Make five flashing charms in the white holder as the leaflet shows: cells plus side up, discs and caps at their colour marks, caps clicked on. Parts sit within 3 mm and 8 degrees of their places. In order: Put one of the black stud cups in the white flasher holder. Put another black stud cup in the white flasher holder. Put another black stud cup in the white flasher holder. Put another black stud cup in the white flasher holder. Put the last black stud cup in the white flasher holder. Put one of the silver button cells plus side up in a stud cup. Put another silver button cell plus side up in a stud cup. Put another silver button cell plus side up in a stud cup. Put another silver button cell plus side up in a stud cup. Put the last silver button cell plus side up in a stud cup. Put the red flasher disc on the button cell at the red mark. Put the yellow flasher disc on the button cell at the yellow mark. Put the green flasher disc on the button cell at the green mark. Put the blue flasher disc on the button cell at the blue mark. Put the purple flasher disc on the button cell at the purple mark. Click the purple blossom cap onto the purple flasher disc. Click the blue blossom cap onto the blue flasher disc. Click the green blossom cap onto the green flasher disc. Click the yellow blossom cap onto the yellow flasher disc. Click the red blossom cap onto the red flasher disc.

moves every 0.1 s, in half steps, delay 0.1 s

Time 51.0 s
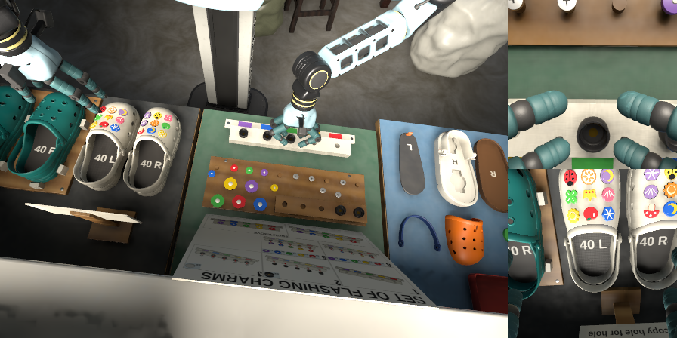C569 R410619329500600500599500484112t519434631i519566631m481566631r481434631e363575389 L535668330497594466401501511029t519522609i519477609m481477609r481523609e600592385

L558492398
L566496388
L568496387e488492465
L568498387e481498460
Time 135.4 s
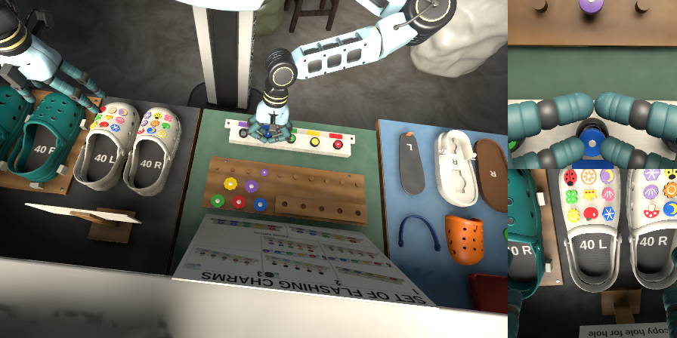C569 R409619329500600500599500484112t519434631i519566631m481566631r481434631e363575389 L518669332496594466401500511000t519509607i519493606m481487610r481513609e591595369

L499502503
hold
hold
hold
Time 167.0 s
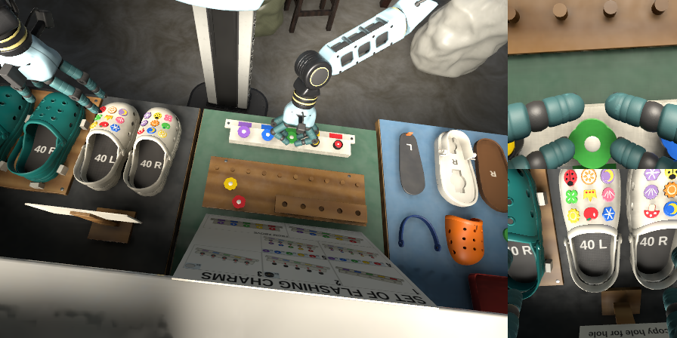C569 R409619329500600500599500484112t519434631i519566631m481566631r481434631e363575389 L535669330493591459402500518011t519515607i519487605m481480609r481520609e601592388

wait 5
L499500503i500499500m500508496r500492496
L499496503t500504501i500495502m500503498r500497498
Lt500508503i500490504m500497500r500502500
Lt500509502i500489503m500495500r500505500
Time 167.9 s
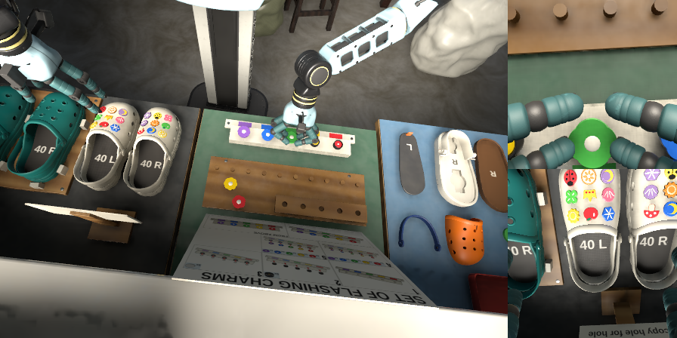C569 R410619329500600500599500484112t519434631i519566631m481566631r481434631e363575389 L535669330493591459402500517013t519516607i519486606m481480609r481520609e601592388

Li500492502m500495500
Lr500503501
hold
L501496502
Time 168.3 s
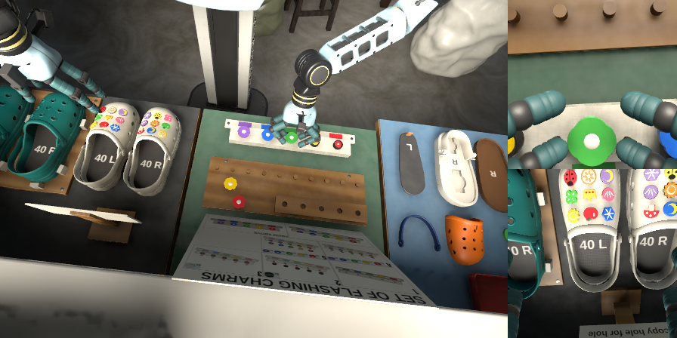C569 R410619329500600500599500484112t519434631i519566631m481566631r481434631e363574389 L535668330493591459402500517032t519525609i519476609m481475609r481524609e601592388

L498488501
L492478495
L466480474502498499500
L437488449
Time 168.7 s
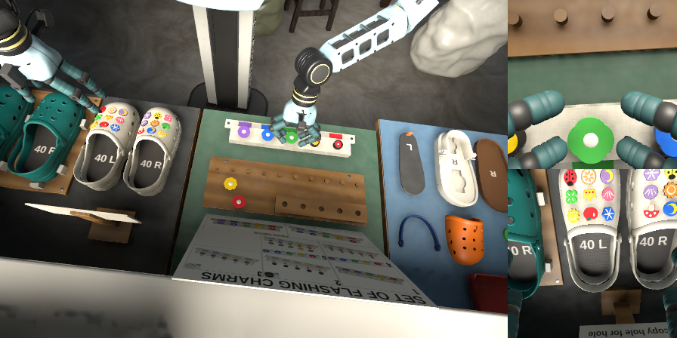C569 R410619329500600500599500484112t519434631i519566631m481566631r481434631e363574389 L535667329493591459402500517033t519525609i519475609m481475609r481525610e601591389

L412496431504496500500e438506374
L404500425504496500500
L404500425504496500500
L405498426504496500500
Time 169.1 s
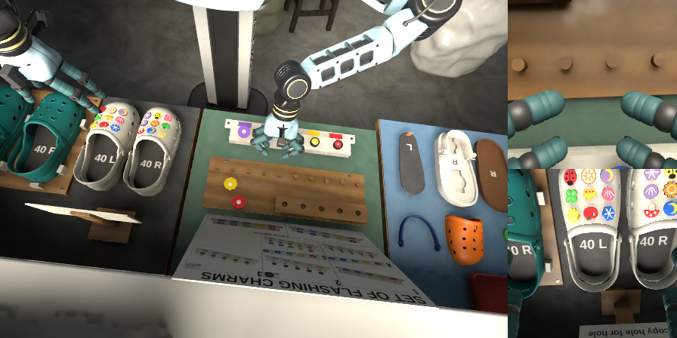C569 R410619329500600500599500484112t519434631i519566631m481566631r481434631e363575389 L523666319494592461401500516033t519525609i519475609m481475609r481525610e592593371

L405498426504496500500
L405500426504496500500
L404504425
L409510429503496501500
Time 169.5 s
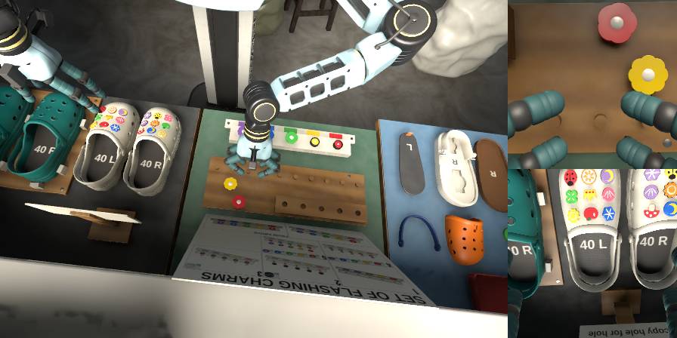C569 R409619329500600500599500484112t519434631i519566631m481566631r481434631e363574389 L504666305496594465401501513033t519525609i519475609m481475609r481525610e577594354

L428520445
L453530465501498502500e440512473
L479526485e469508488
hold
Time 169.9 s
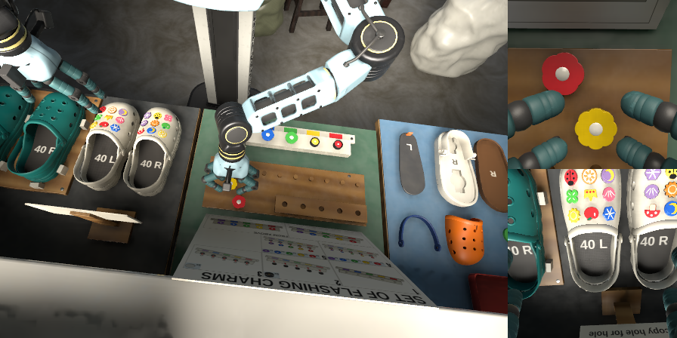C569 R409619329500600500599500484112t519434631i519566631m481566631r481434631e363575389 L492670296497594467401501511033t519525609i519475609m481475609r481525610e562596346

L501504502500500500500
hold
hold
L501506502
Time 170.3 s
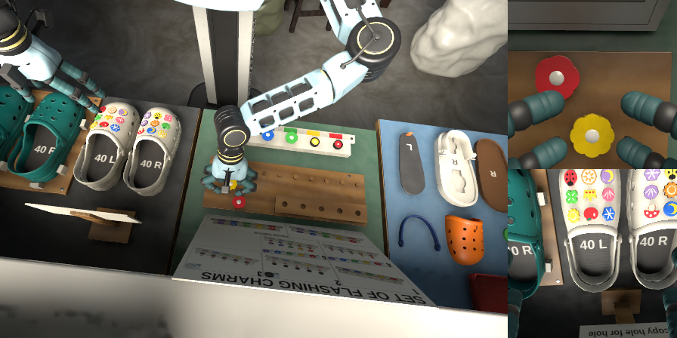C569 R409619329500600500599500484112t519434631i519566631m481566631r481434631e363575389 L492671295497594467401500511033t519525609i519475609m481475609r481525610e560597345

L501514502
L501518502
L501518502
L501512502
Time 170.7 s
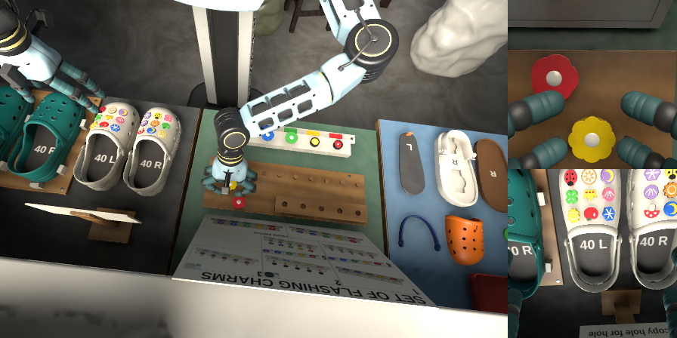C569 R409619329500600500599500484112t519434631i519566631m481566631r481434631e363575389 L492673295497594467401500511033t519525609i519475609m481475609r481525610e560597345

hold
hold
hold
L501500502t500494500i500506500m500506500r500495499
Lt500488500i500512500m500512500r500489499
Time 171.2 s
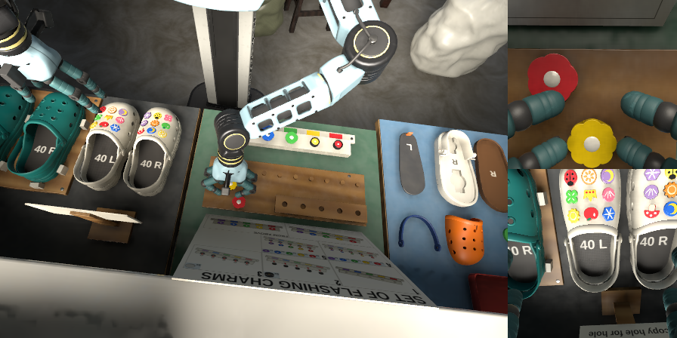C569 R409619329500600500599500484112t519434631i519566631m481566631r481434631e363575389 L492675295497594467401500511032t519524609i519476609m481475609r481524610e559598345

L501502502t500499500i500502499m500502499r500499499
Lt500498499i500504498m500505498r500495498
Lt500498498i500504497m500506496r500494496
Lm500507497r500493497
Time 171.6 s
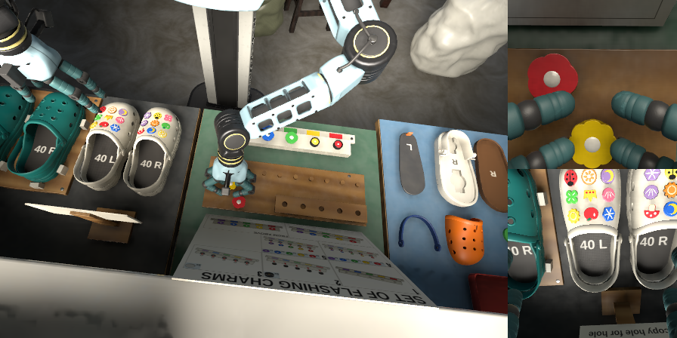C569 R409619329500600500599500484112t519434631i519566631m481566631r481434631e363575389 L492675295497594467401500511020t519518609i519482608m481480609r481520609e559598345

Li500504498m500508497
Lt500498499m500508496r500492496
Lt500499499
L501498502
L502478503
L509456507
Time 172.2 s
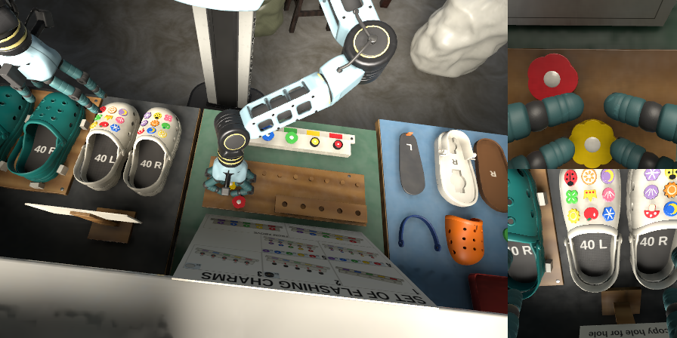C569 R409619329500600500599500484112t519434631i519566631m481566631r481434631e363575389 L492675295497594467401500511011t519514606i519487606m481480609r481520609e559598345

L531442516m500508496
L555444530
L580462543r500492496
L593480549
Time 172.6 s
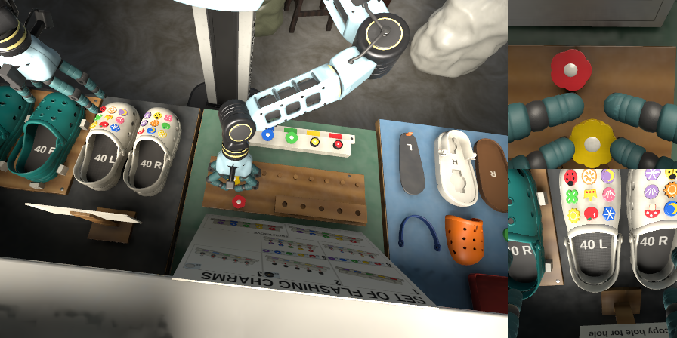C569 R409619329500600500599500484112t519434631i519566631m481566631r481434631e363575389 L496667297496594466401500511011t519514606i519487606m481480609r481520609e565595347

L599494553
L599498553
L600500554
L598500555
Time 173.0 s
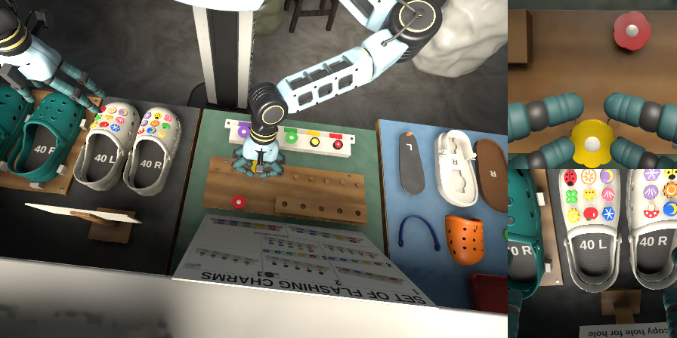C569 R409619329500600500599500484112t519434631i519566631m481566631r481434631e363575389 L512664306496594466401500511011t519514606i519487606m481480609r481520609e580593357

L598500555
L598500555
L600500554
L599500553
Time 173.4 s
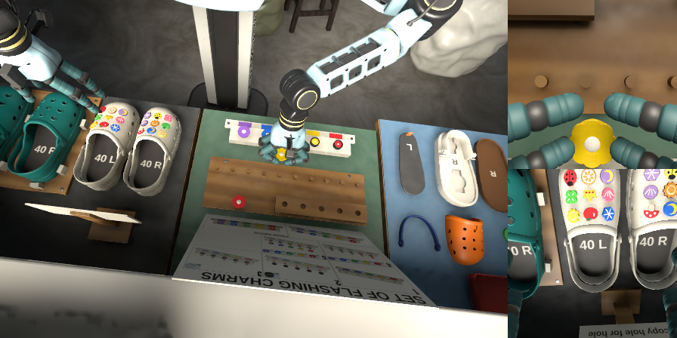C569 R410619329500600500599500484112t519434631i519566631m481566631r481434631e363575389 L526664313496594466401500511011t519514606i519487606m481480609r481520609e593592372

L599502553
L595502553
L578508544
L557514533
